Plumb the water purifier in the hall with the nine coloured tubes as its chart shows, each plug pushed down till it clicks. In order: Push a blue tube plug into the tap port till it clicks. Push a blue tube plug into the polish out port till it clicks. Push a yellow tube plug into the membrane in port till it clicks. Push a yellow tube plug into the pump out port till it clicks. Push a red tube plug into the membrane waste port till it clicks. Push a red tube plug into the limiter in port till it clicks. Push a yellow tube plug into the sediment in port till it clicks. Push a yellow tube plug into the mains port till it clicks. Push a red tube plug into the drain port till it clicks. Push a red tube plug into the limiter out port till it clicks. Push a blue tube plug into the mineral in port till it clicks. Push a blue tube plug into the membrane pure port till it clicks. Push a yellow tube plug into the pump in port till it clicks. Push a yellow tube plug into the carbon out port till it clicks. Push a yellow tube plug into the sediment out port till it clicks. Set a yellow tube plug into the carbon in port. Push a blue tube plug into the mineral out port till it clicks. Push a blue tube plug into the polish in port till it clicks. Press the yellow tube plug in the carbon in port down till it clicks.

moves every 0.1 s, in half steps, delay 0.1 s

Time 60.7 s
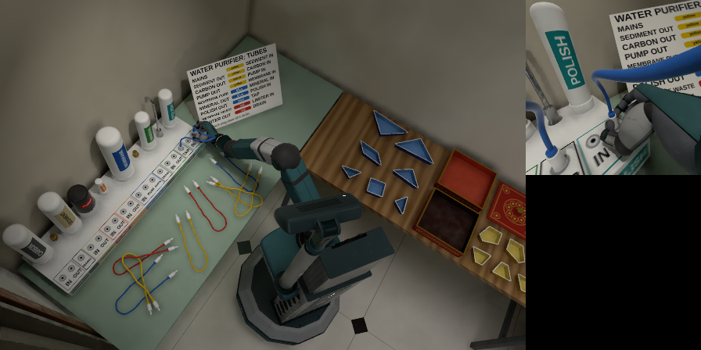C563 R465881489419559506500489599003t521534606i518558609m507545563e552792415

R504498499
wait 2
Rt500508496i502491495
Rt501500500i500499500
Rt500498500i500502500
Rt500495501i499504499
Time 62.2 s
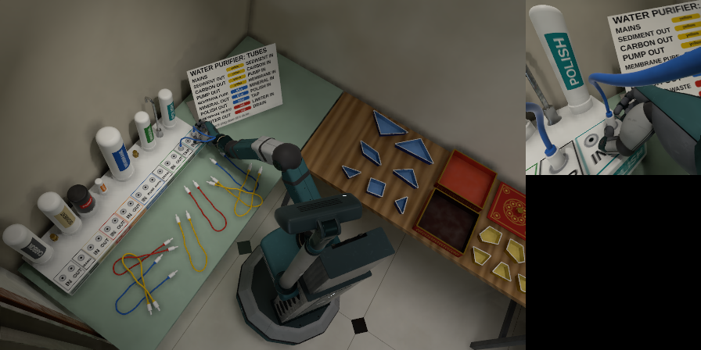C563 R467880489419559507501489599016t517526606i517569608m507544573e553790414

R523490500502502499500
R519490501506500498500
R515492500509498495500
R511494501512496492500
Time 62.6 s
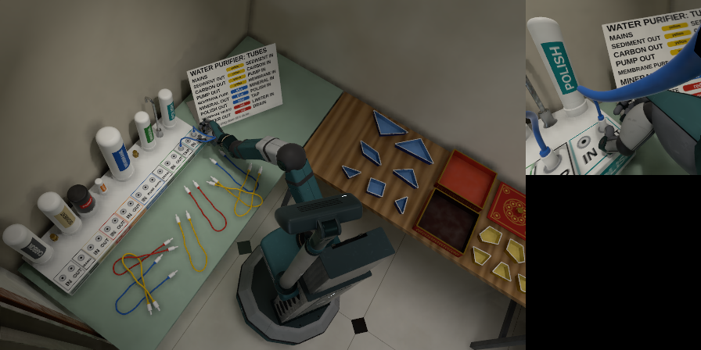C563 R472878489420559509501486599015t517526606i517568608m507543574e557787413

R511494501516494491500
R508496500520494490500
R508496500520492490500
R506496500520494490500
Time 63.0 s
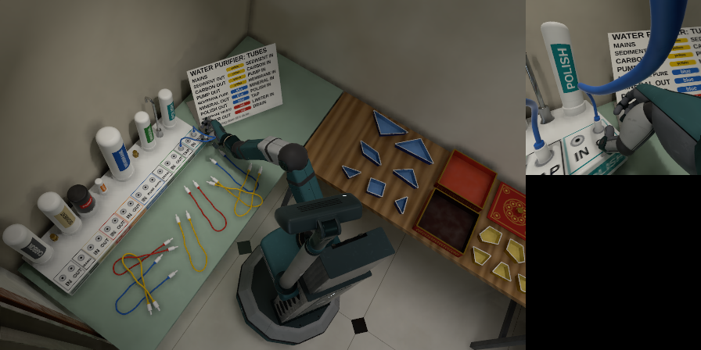C563 R474877489423563513496476597015t517526606i517568608m507543574e557787413

R506496500520494490500
R508498500519494488500
R508500498518494489500
R508500498518494489500
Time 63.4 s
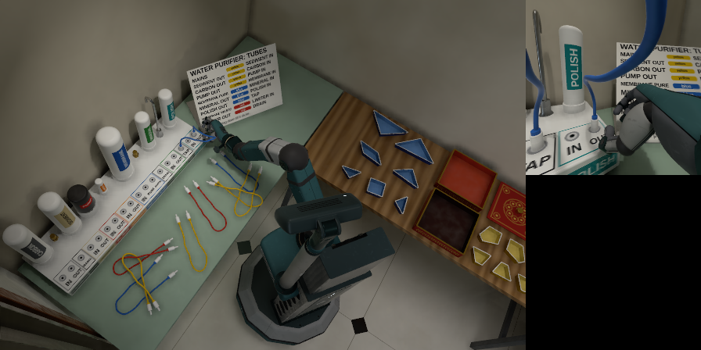C563 R476876489427566519489462592015t517526606i517568608m507543574e558787412

R508498500518494489500
R508500500515496487500
R508500500515496487500
R506498500515494487500
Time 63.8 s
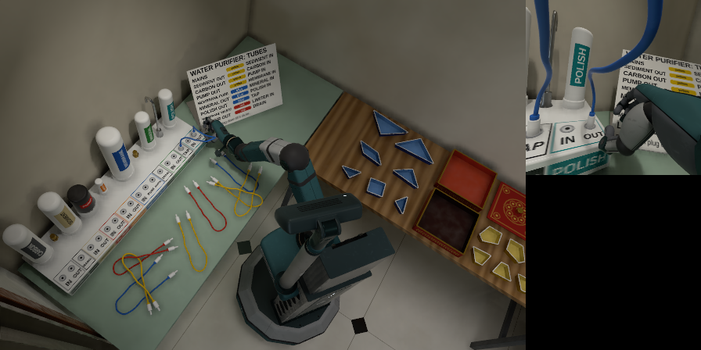C563 R478876489433570525481452586015t517526606i517568608m507543574e559786412

R506498500517494487500
R506500500517496487500
R508500498515496487500
R508498498515496487500
